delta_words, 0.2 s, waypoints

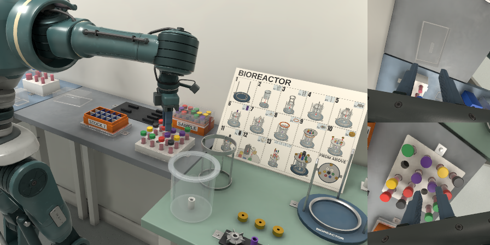R -32 479 948, -1 100 0, 26 0 -97, 26. L -480 376 1356, 0 100 0, -35 0 -94, 40. Base. Camera 578, 2 44 90, 100 -5 0

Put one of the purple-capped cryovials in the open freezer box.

R right 2 down 5 near 4 L right 0 B500500500
